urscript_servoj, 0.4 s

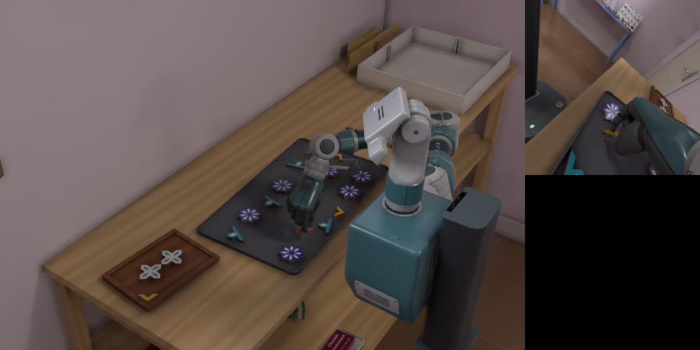R joints 69 74 -77 122 112 -63 -55, 372 -158 894, 0 2 -100, -9 100 2, 0, tips 15 38 124, 16 57 125, 6 44 68, -9 40 60, -21 39 54. Torso joints 640. Base. Camera -396 1088 2091, 48 -66 -58, -81 -59 0
servoj([1.2107, 1.2856, -1.3378, 2.1342, 1.9561, -1.1025, -0.9651])
rq_move(255)
set_thumb([0.015, 0.038, 0.124])
set_index([0.016, 0.057, 0.125])
set_middle([0.006, 0.044, 0.068])
set_ring([-0.009, 0.040, 0.060])
set_little([-0.021, 0.039, 0.054])
set_torso([0.640])
set_base([0.000, 0.000, 0.0000])

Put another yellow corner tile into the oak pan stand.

servoj([1.3030, 0.9644, -1.3683, 1.8831, 1.8784, -1.1050, -0.8073])
rq_move(254)
set_thumb([0.016, 0.049, 0.121])
set_index([0.017, 0.046, 0.121])
set_middle([0.006, 0.044, 0.063])
set_ring([-0.009, 0.041, 0.057])
set_little([-0.021, 0.041, 0.051])
set_base([0.000, 0.000, 0.0003])
